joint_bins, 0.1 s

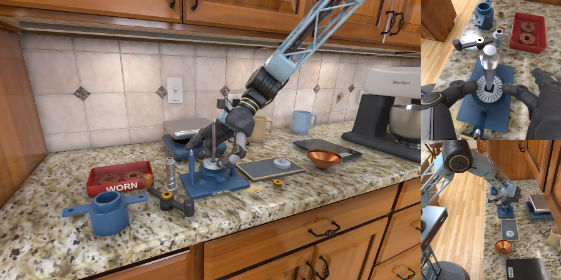R joints -5 42 28 106 37 40 -26, 567 457 990, -27 60 -75, 92 40 -1, 46, tips 0 -38 161, 30 95 176, 0 31 160, -30 94 176. Torso joints 543. Camera 24 553 1234, 94 -15 -31, -16 -99 2

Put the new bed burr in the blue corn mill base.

128 129 128 128 128 128 128 52 128 128 128 128 128 128 128 128 128 128 128 128 128
